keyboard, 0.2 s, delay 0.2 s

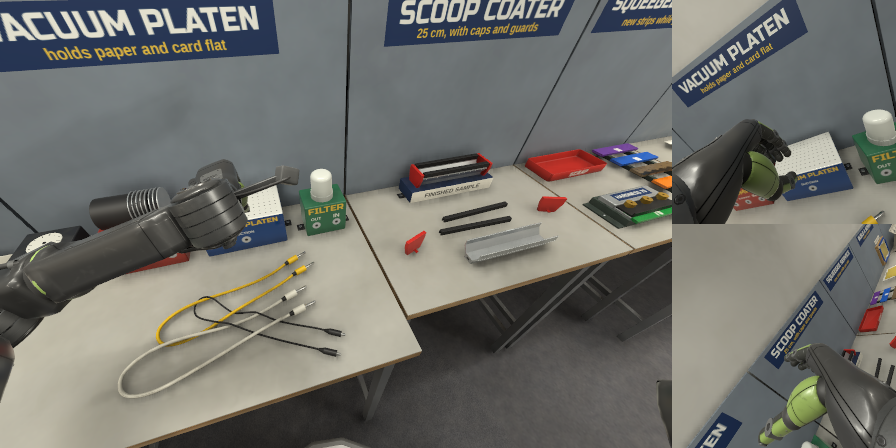R 146 -28 416, -66 19 73, 74 3 67, 96, tips 15 -12 123, 21 106 124, 4 106 125, -13 107 122, -28 104 102. L -185 326 410, -3 88 48, 46 44 -77, 22, tips 15 -28 124, 21 -65 125, 4 -66 125, -12 -67 122, -28 -70 109. Base. Camera 1403, 0 69 72, 100 0 0

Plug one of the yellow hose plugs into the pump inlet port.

L> d16 f42 w11 k10 q4 l4 z3
